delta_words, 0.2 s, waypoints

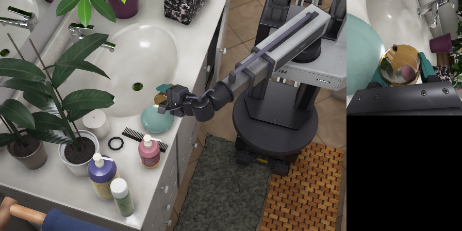R -60 1195 847, -72 39 57, -10 -88 47, 53. Base. Camera 1257, -2 84 54, 100 2 0

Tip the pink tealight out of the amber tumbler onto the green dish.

R down 2 tipnear 3 tipleft 1 close 5 B500500500
